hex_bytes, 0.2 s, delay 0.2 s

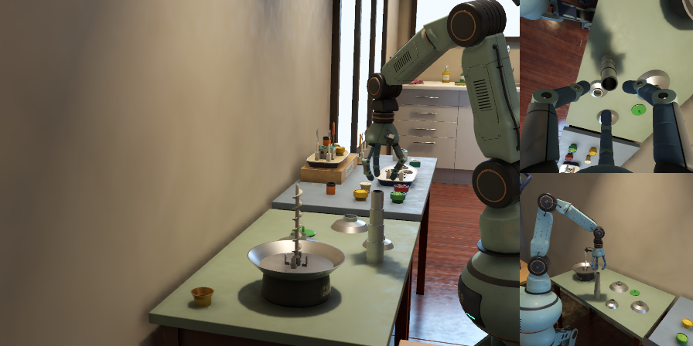R 344 391 1784, 0 100 -1, -90 0 44, 55, tips 0 -35 146, 31 18 146, -31 18 147. Base. Camera 650, 0 21 98, 100 0 0

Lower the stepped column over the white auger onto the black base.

81381A8AE800800800AD980081A8007E67F380081B7F3800800800800
